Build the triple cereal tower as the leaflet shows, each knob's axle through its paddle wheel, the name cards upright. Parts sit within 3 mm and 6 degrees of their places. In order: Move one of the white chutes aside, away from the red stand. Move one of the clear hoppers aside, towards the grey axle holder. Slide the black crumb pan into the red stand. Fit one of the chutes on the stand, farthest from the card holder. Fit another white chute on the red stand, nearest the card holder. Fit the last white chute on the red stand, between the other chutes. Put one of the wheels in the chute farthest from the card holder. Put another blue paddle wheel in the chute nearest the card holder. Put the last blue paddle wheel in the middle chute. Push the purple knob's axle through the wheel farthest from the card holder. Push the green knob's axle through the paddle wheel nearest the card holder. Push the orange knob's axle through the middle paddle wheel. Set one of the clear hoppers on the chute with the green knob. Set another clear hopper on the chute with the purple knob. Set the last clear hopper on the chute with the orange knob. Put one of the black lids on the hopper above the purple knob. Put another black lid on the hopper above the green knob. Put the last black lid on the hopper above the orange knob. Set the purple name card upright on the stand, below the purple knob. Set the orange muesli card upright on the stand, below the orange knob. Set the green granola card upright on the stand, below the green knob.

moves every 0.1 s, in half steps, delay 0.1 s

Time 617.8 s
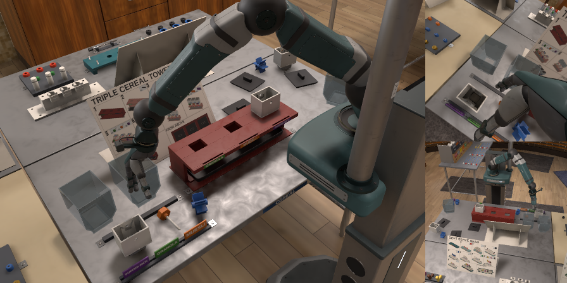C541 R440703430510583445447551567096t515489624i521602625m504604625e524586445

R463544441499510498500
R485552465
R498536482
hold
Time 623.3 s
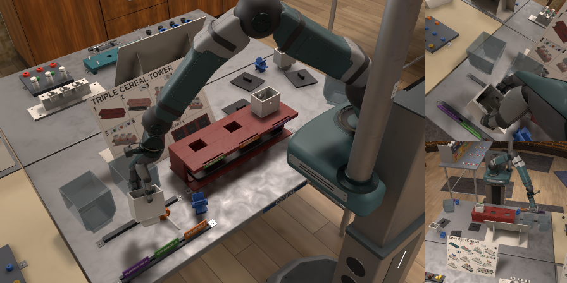C541 R444708438507585447441546566056t515511625i521584626m505580626e524586447

R566450593514490510500
R562452594516492509500
R561452597518492508500
R560456599518494508500
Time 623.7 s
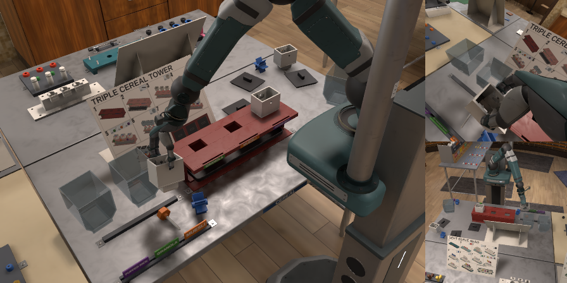C541 R457698460503590456433535565056t515511625i521584626m505580626e537573456

R560464604521496509500
R560470604522498507500
R558474605521498505500
R551490592520498503500
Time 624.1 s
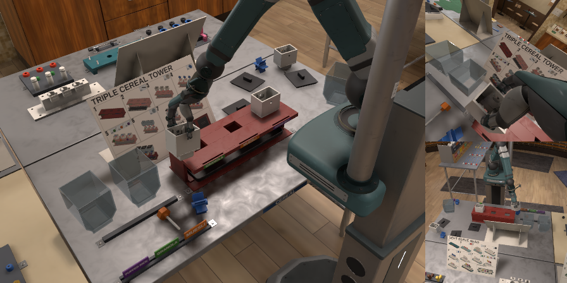C541 R470690483498594467428521566056t515511625i521584626m505580626e549566463

R538514569516500503500
R523536540511500500500
R509550514
R502542499
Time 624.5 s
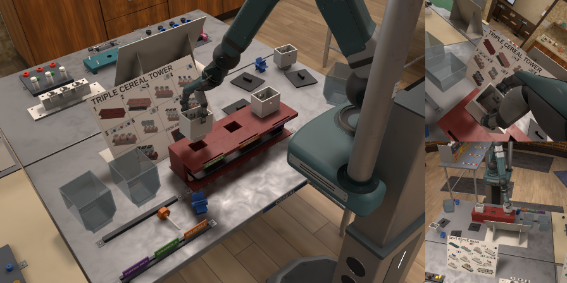C541 R478692499496597477427513568056t515511625i521583626m505580626e552565468

R500522494
R499506492
R498500490t501517498m500488497
hold
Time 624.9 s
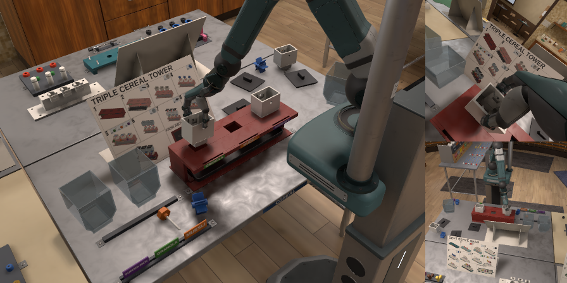C541 R479697501496597478427513568056t515511625i521583626m505580626e549568471

hold
R496502489
R496506489500502500500
R496516489
